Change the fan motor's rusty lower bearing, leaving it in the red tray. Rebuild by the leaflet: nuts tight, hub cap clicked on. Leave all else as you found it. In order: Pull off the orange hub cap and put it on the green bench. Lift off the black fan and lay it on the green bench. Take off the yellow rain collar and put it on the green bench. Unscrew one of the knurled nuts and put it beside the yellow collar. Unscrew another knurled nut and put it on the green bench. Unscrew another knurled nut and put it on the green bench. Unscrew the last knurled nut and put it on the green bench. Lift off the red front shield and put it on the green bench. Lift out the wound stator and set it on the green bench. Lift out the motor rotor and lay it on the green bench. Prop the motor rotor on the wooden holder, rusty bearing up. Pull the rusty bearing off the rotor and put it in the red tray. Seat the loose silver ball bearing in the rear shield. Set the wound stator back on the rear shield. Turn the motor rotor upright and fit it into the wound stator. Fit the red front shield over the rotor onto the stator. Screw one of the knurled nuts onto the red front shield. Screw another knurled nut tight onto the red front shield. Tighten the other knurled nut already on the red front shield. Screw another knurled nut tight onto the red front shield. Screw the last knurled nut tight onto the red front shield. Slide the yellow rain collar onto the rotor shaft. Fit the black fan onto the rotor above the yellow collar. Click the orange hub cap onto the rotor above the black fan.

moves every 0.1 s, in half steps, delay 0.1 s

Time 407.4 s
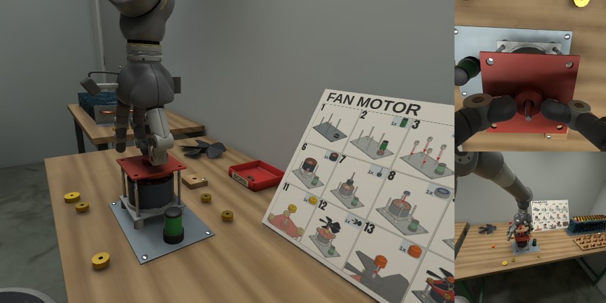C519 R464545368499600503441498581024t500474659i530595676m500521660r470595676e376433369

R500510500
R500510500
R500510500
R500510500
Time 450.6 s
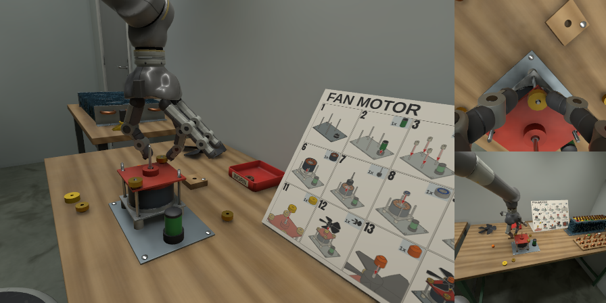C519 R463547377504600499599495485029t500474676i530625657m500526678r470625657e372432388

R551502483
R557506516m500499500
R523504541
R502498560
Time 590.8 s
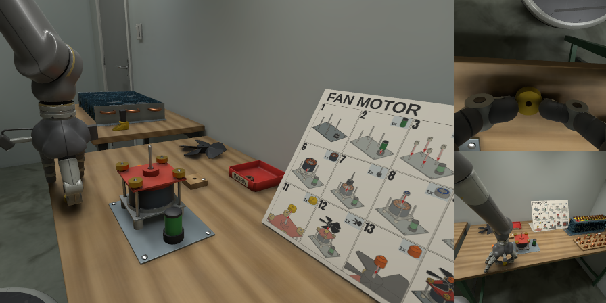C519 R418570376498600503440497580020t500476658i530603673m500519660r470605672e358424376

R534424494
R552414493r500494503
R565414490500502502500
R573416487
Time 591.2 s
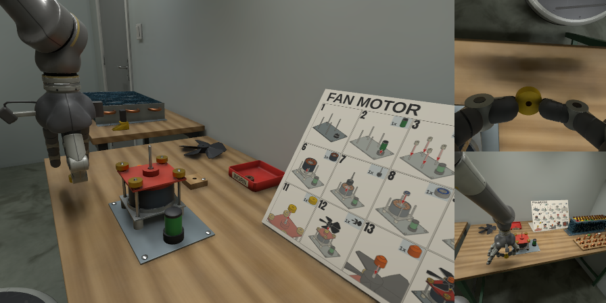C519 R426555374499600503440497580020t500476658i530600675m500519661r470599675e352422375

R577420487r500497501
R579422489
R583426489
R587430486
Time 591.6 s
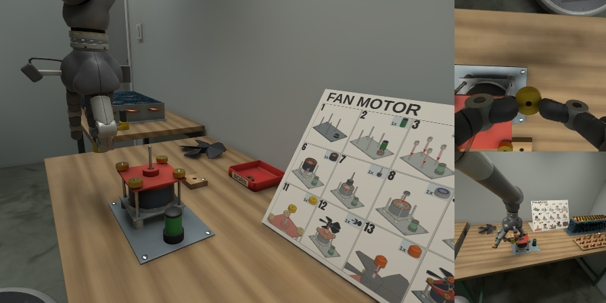C519 R443537372498600503440496580020t500476658i530600675m500519661r470595676e358424375

R589436484
R579458487
R561486490
R538502494
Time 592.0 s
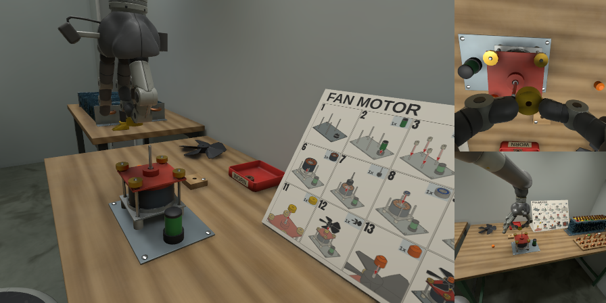C519 R462525368497600503441496580020t500476658i530600675m500519661r470595676e369429375

hold
R502500500
hold
hold
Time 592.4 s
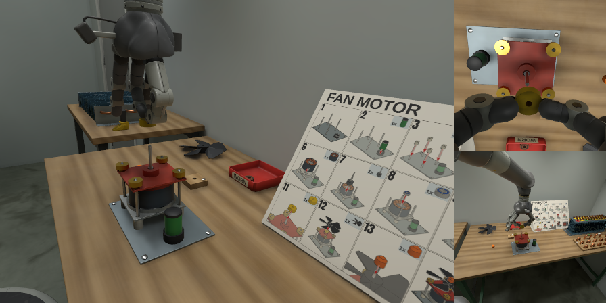C519 R464526368498600503440496580020t500476658i530600675m500519661r470595676e371430375

R500512500
R500526500
R502534500
R502534500
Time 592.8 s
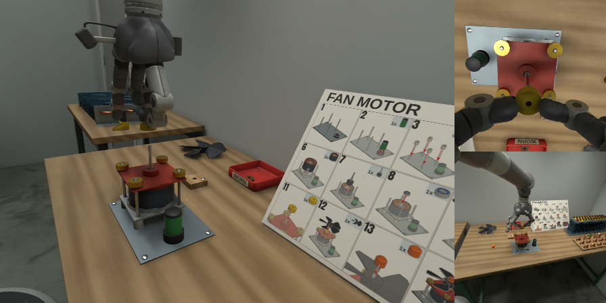C519 R464530368498600503440496580020t500476658i530600675m500519661r470595676e372431375

R500522500
R498508500
hold
hold
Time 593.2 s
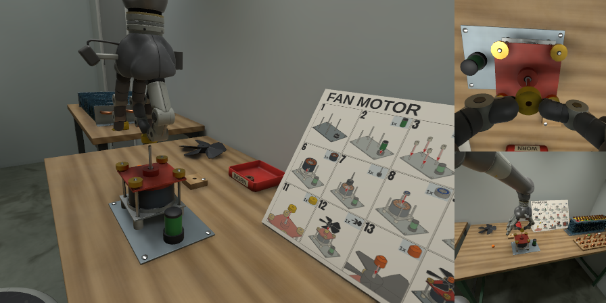C519 R464533368498600503441496580020t500476658i530600675m500519661r470595676e373431375

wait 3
R500502500
R500506500
R500510500
R500510500
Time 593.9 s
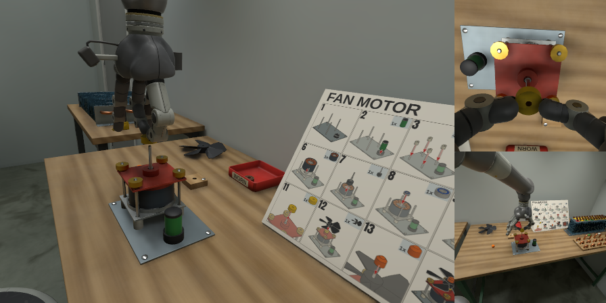C519 R464534368498600503440496580020t500476658i530600675m500519661r470595676e374431375

R500508502
R500508502
R500508500
R500508500
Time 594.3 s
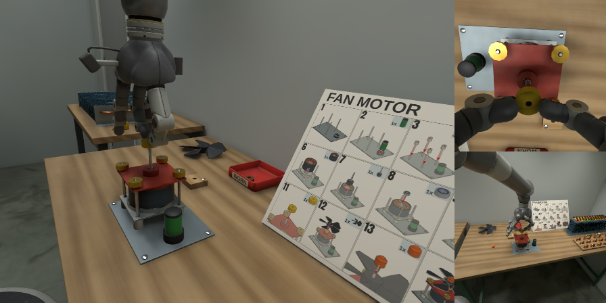C519 R464536368498600503440496580020t500476658i530600675m500519661r470595676e374432375

R500506500
hold
hold
hold
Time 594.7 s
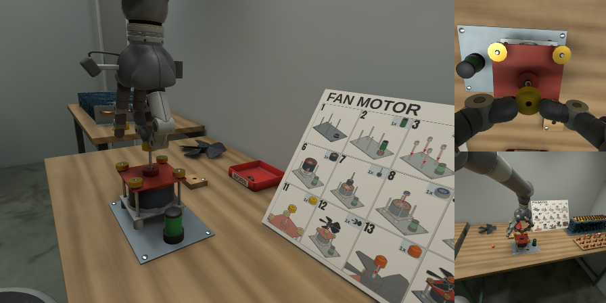C519 R464537368498600503440496580020t500476658i530600675m500519661r470595676e375432375

hold
R498514500
R498530500t500504499m500492496
R500536500
R502532500
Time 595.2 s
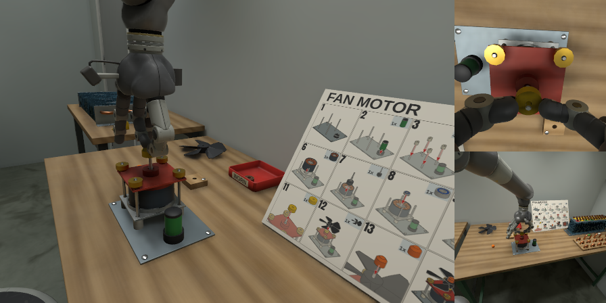C519 R464544368498600503440496580020t500475658i530600675m500518660r470595676e376433375

R500524500
R500518500
R500510500
hold
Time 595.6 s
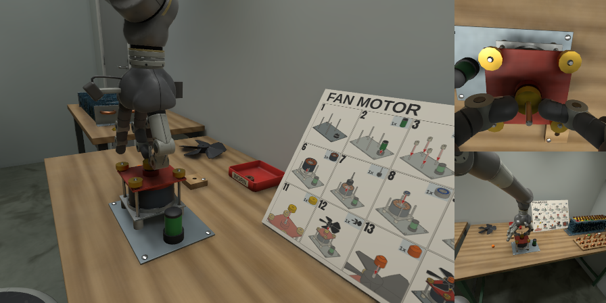C519 R464547368498600503440496580020t500475659i530600675m500518660r470595676e378434374

hold
Rt500503499m500496498
Rt500500499m500499500
Rt500498500m500502500
Rt500497500m500503500
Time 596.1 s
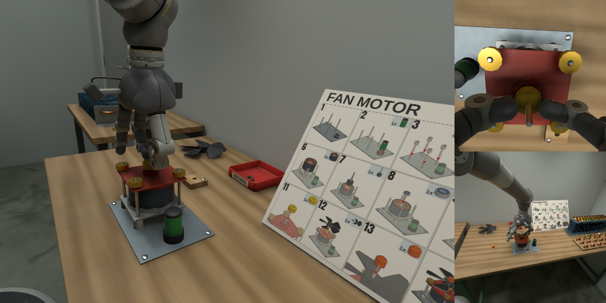C519 R464547368498600503440496580020t500475658i530600675m500519660r470595676e378434374

Rt500495500m500505500
Rt500495500i500510494m500508500r500512494
Rt500497500i500517489r500517491
Ri500518487r500517490
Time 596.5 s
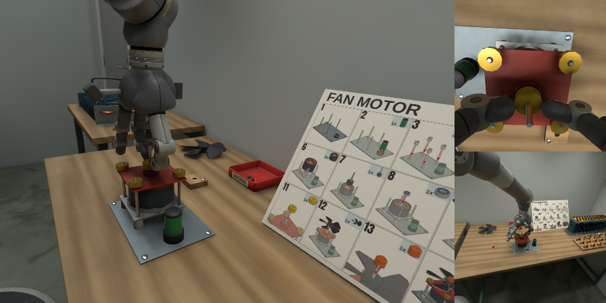C519 R464547368498600503440496580030t500471658i530604672m500525660r470600674e378434374

Ri500515489r500516489
Ri500510492r500514489
Ri500506495r500511491
Ri500502498
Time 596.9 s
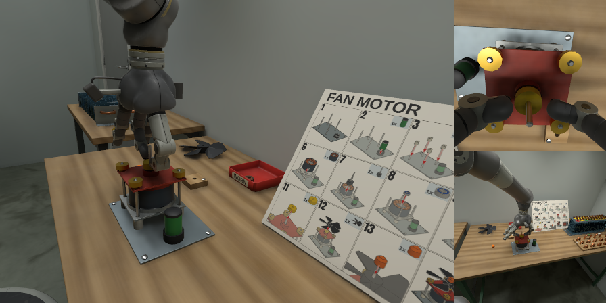C519 R464547368498600503440496580034t500470658i530623659m500527660r470620661e378434374

Ri500503497
Rr500502499
hold
R500490500
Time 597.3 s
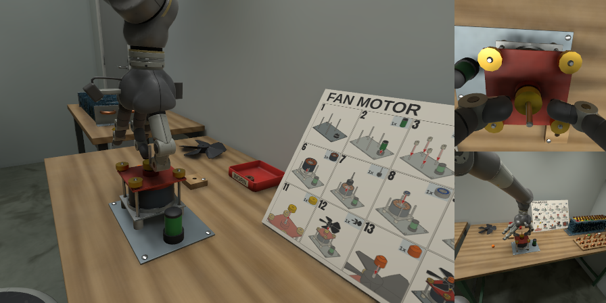C519 R464547368498600503440496580034t500470658i530622660m500527660r470625656e378434374

R500474500i500504496
R500456500
R500444500
R503446522t500495500i500503497m500505500
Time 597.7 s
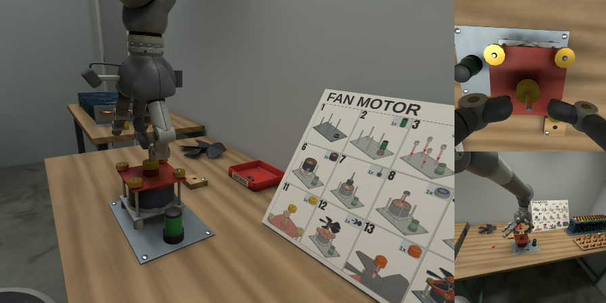C519 R465536368498600503441497580034t500470658i530622660m500528660r470625657e375432374

R510462563
R516484597
R519502609
R519514609i500503497
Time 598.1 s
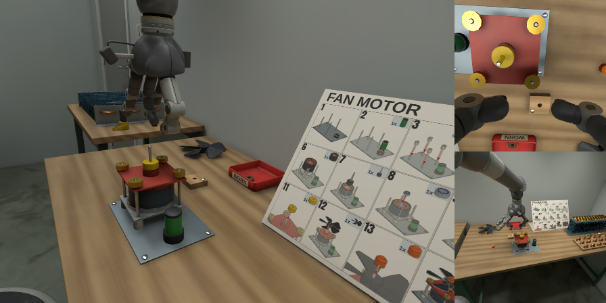C519 R468534390498600503441496580044t500466658i530621660m500532660r470625657e376433380

R517520607
R517522609
R519524607i500503497
R519526607
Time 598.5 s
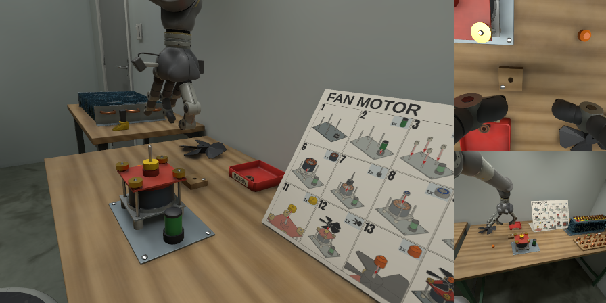C519 R472538411497600502441496580044t500465658i530620662m500532660r470625657e382438389

R517528607i500503497
R517530605i500503497
R517532605i500506495
R517536605
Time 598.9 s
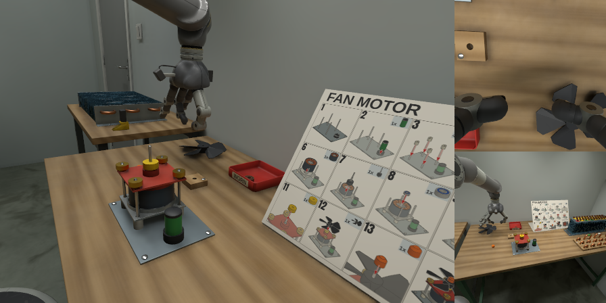C519 R476545435497600502441496580044t500465658i530618663m500532660r470625657e389447400

R517538603e526554558
R519540601
R519544601
R516548585
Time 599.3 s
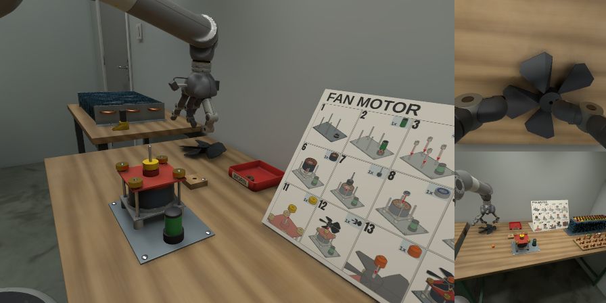C519 R479554458497600502441496580044t500465658i530624657m500532660r470625657e396462413

R510548561
R506534536
R505514512
R502502500
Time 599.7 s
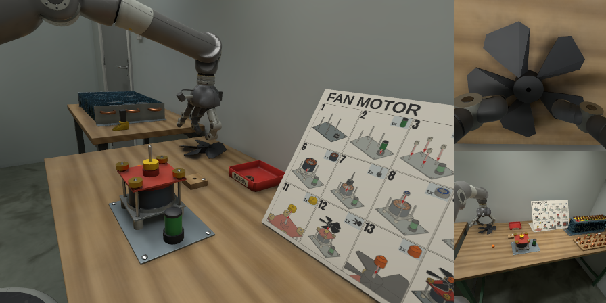C519 R481562467498600502441497580044t500465658i530624657m500532660r470625657e398471418

hold
hold
R500516500500490498500
R500534500500480498500
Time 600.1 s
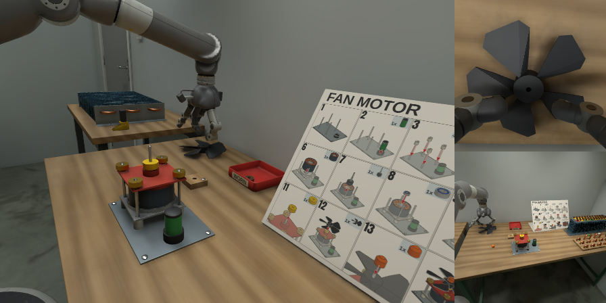C519 R481563467498600503438497578044t500465658i530624657m500532660r470625657e398471418

R500540500500486500500
R500536500
R498522500
hold
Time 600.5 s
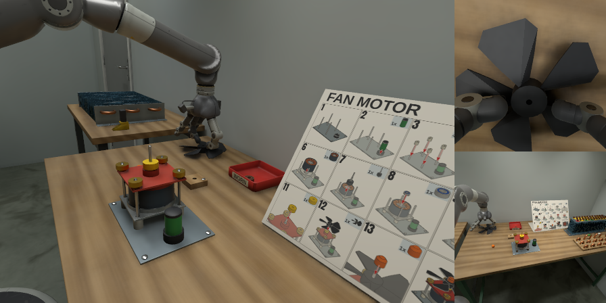C519 R481570467498600502433497574044t500465658i530624657m500532660r470625657e400474418

R500500500
hold
Rt500506500m500495500
hold
Rt500506500m500495500
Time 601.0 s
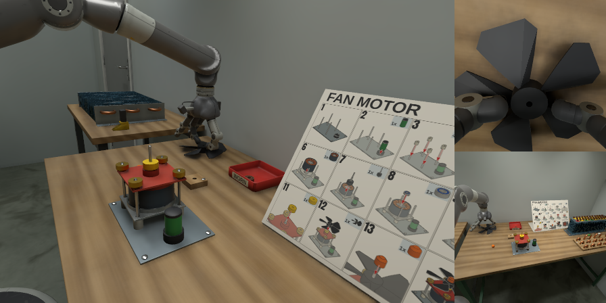C519 R481570467498600503433497574040t500467658i530624657m500530660r470625657e400473418

Rt500504500m500495500
Rt500503500m500495500
Rt500498500m500499500
Rt500501498i500499501m500495497r500498501
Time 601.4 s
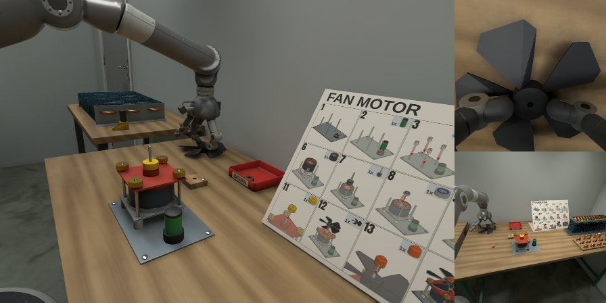C519 R481570467498600503433497574033t500470658i530624657m500526661r470625657e400473418

Ri500497502r500497503
Rt500503499i500496503m500495498r500496503
R500500500500498500500t500504499i500496503m500495499r500493506
Ri500492506m500494499
Rt500505499m500493498r500493505
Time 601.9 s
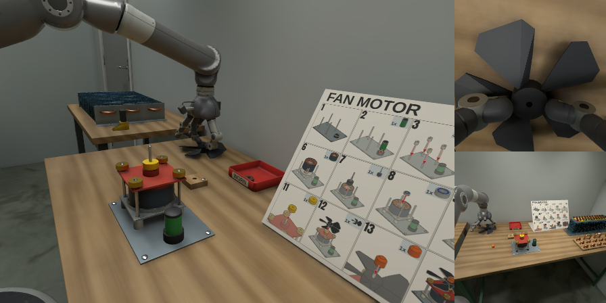C519 R481570467498600503433497574032t500470658i530619662m500525660r470618663e400474418

Rt500506498i500492506m500492497
R500494500i500493505m500491497r500495503
R500480500t500507497i500494504m500490496r500494504
R497460484i500494504m500489495r500493504
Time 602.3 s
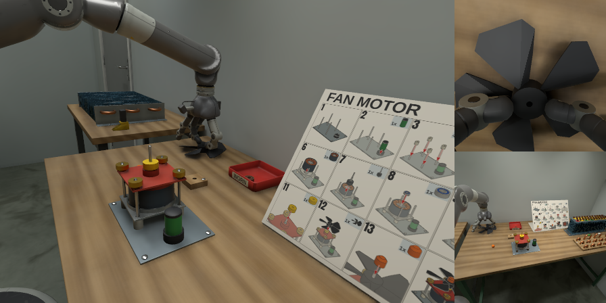C519 R481568467498600503433497574032t500471658i530610668m500525661r470611667e400473418

R493444456500502500500t500508497i500495503m500488495r500493504
R490436433i500495503m500487494r500494503
R487440419500502500500t500509496i500496502m500486494r500496503
R484446411i500495502r500496503
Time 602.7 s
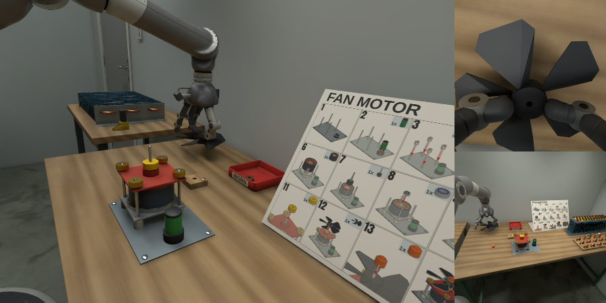C519 R479556454499600503434497575031t500471658i530604672m500525660r470604671e395459410

R482452409500504502500t500510495i500495502m500485493r500496503
R484454407i500496502m500484492r500495502
R484456405498504502500t500511495i500496502m500483492r500496502
R484458405
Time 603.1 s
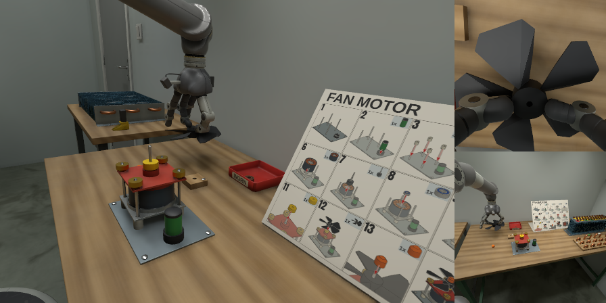C519 R475544430498600503436497577031t500471658i530598674m500525661r470598675e388446398

R484460405498502502500i500497502r500497501
R484460403500504502500
R484462403500504500500
R484464403498504500500
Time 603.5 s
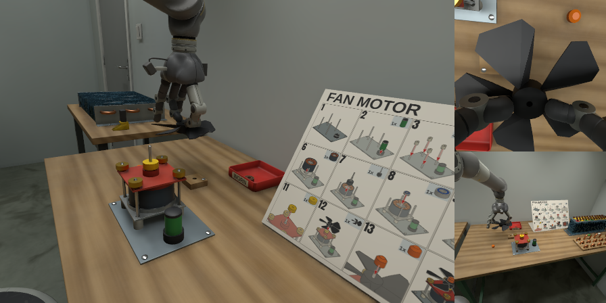C519 R471536409499600503438497578031t500471658i530596676m500525661r470595676e380437388

R484466403i500498500r500499501
R484468403498504502500
R483468401
R483472401500502500500
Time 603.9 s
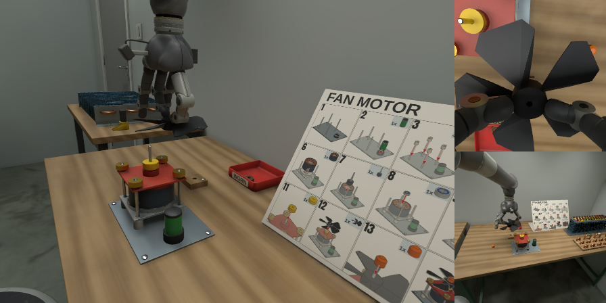C519 R468529389499600503439497579031t500471658i530594676m500525661r470595676e374432380

R483478399500502500500
R486490411500502502500
R488506433500502502500
R493512460498502500500
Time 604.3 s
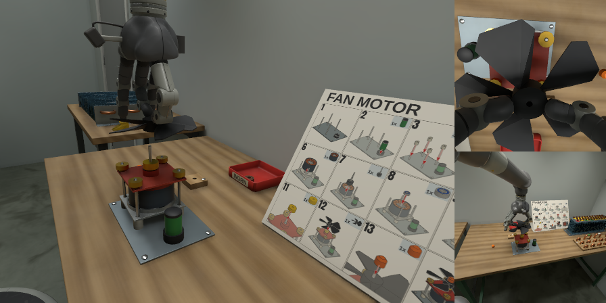C519 R464528370498600504440496580031t500471658i530594676m500525661r470595677e371430374

R497504484
hold
R500500500
hold
R500502500
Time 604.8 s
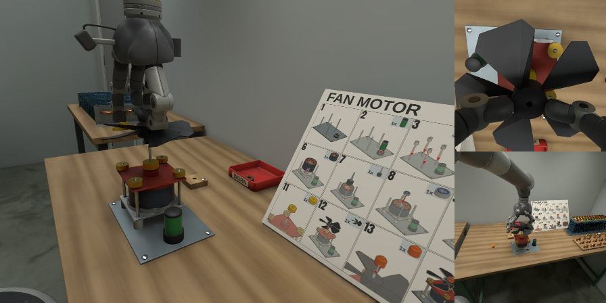C519 R464528368498600503441497580031t500471658i530594676m500525661r470595677e371430374

R502506500
R502508500
R502510498
R500510498
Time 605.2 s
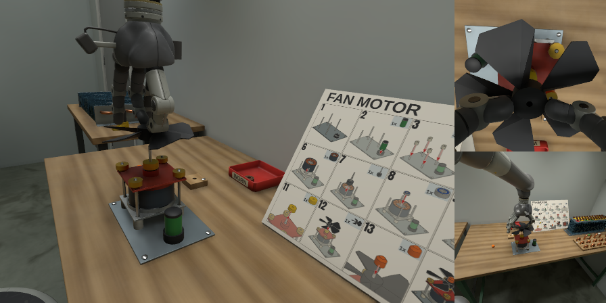C519 R464530368498600503441497581031t500471658i530594676m500525661r470595677e372430374

R500510500
R500510502
R498510502
R498510500
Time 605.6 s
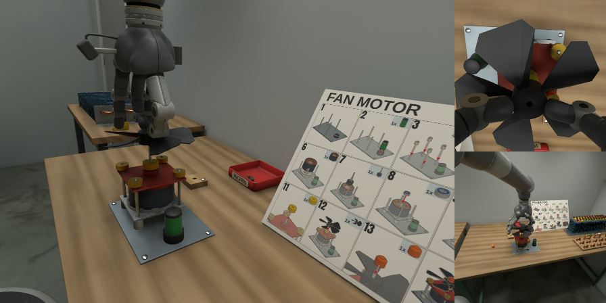C519 R464532368498600503441497581031t500471658i530594676m500525661r470595677e373431374

R500510500
R502508500
R500508500
R500506500
